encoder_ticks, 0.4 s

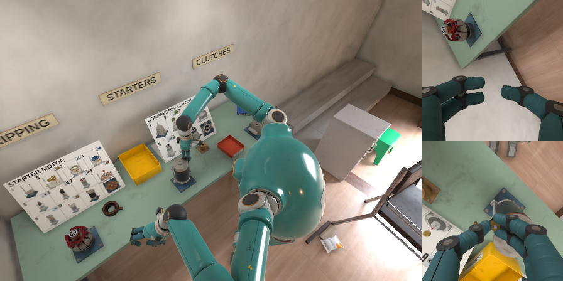R joints 122 47 -90 103 -73 78 156, 447 -39 192, 0 0 -100, -21 98 0, 2, tips 0 -10 146, 12 9 146, -12 10 146. L joints 77 120 -57 138 -109 65 -107, 425 432 242, 54 27 -79, -76 -25 -60, 20, tips 0 19 130, 12 -18 131, -12 -18 131. Torso joints 440. Base. Camera 100 606 1087, 22 -65 -73, -95 -32 0
3438,2588,1020,3217,1220,2938,3821,2,0,-10,146,12,9,146,-12,10,146,2923,3412,1400,3617,808,2793,836,20,0,19,130,12,-18,131,-12,-18,131,440,0,0,2048

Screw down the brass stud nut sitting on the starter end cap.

3439,2588,1022,3217,1221,2938,3818,11,0,-15,146,12,14,147,-12,15,146,2923,3412,1400,3617,808,2793,836,20,0,19,130,12,-19,131,-12,-18,131,440,0,0,2048
